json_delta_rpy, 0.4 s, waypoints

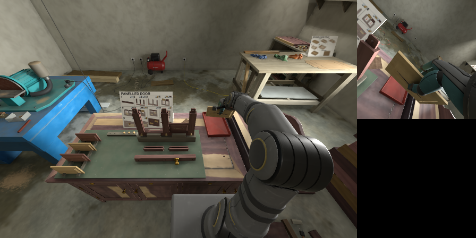R 547 -76 340, 13 -2 -99, 99 -10 13, 11, tips 14 29 104, 18 52 103, 3 52 102. Base. Head 0 45. Camera 20 159 806, 71 0 -71, 0 -100 0

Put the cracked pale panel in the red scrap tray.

{"arm": {"position": {"x": 93.8, "y": -41.7, "z": -120.9}, "rotation": {"roll": -0.5, "pitch": -19.0, "yaw": -3.2}, "grip": 0.00, "thumb": {"thumb_x": 0.5, "thumb_y": 14.2, "thumb_z": -4.7}, "index": {"index_x": -0.6, "index_y": -7.3, "index_z": -2.6}, "middle": {"middle_x": 0.7, "middle_y": -5.4, "middle_z": -3.1}}}
